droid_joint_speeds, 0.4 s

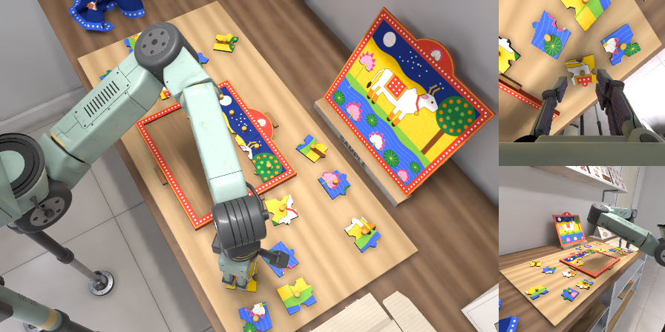R joints -17 109 79 118 68 90 -55, 511 -291 900, 0 0 -100, -74 -67 0, 50. Torso joints 593. Base. Camera 406 -505 1764, 24 41 -88, 87 -50 0

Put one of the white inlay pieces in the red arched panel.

[0.01, -0.07, 0.13, 0.06, 0.12, -0.10, -0.03, 0.80, 0.000, 0.000, 0.000, 0.000]
